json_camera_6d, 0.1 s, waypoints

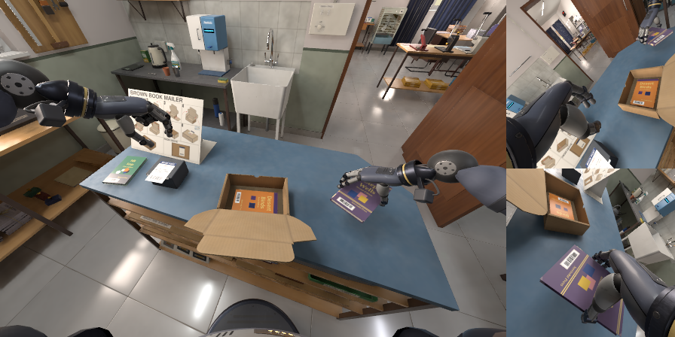R 350 90 553, 1 70 71, -73 -48 49, 96, tips 0 -14 119, 21 112 121, 3 107 123, -13 104 120, -30 110 98. L -251 -84 448, 20 55 81, -74 62 -24, 36, tips 15 -21 124, 24 -72 126, 6 -72 125, -10 -40 66, -21 -39 60. Base. Head 0 46. Camera 589, 0 -70 -72
{"right": {"position": [0.350, 0.090, 0.553], "rotation": [-0.687, 0.521, -0.507, -0.726, -0.484, 0.488], "gripper": 0.096, "thumb": [0.000, -0.014, 0.119], "index": [0.021, 0.112, 0.121], "middle": [0.003, 0.107, 0.123], "ring": [-0.013, 0.104, 0.120], "little": [-0.030, 0.110, 0.098]}, "left": {"position": [-0.251, -0.084, 0.448], "rotation": [0.639, 0.550, -0.538, -0.742, 0.625, -0.242], "gripper": 0.036, "thumb": [0.015, -0.021, 0.124], "index": [0.024, -0.072, 0.126], "middle": [0.006, -0.072, 0.125], "ring": [-0.010, -0.040, 0.066], "little": [-0.021, -0.039, 0.060]}, "base": [0.000, 0.000, 0.000], "head": [-0.001, 0.800]}

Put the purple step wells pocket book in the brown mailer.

{"right": {"position": [0.272, 0.056, 0.571], "rotation": [-0.855, 0.370, -0.364, -0.519, -0.606, 0.603], "gripper": 0.095, "thumb": [-0.003, -0.002, 0.120], "index": [0.021, 0.109, 0.123], "middle": [0.004, 0.096, 0.124], "ring": [-0.012, 0.088, 0.122], "little": [-0.031, 0.111, 0.098]}, "left": {"position": [-0.252, -0.084, 0.449], "rotation": [0.639, 0.549, -0.539, -0.742, 0.625, -0.242], "gripper": 0.036, "thumb": [0.014, -0.020, 0.124], "index": [0.024, -0.072, 0.126], "middle": [0.007, -0.071, 0.125], "ring": [-0.010, -0.040, 0.067], "little": [-0.021, -0.039, 0.059]}, "base": [0.000, 0.000, 0.000], "head": [-0.012, 0.798]}
